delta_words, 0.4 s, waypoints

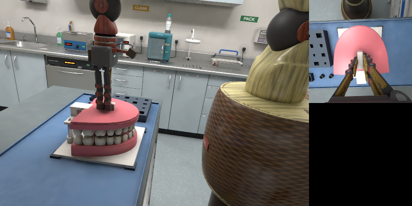R -133 251 578, 0 100 0, -10 0 -99, 17. Base. Camera 404, 4 38 92, 100 -10 0

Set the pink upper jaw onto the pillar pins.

R down 7 open 16 B500500500
